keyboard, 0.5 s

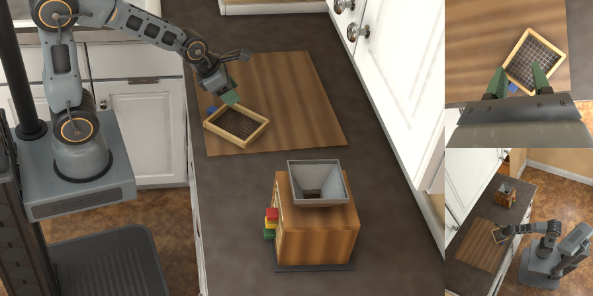R 54 936 1157, 56 82 8, 14 0 -99, 46. Base. Camera 1043, 2 70 71, 100 -3 0

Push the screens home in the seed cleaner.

> a43 f6 w29 e19
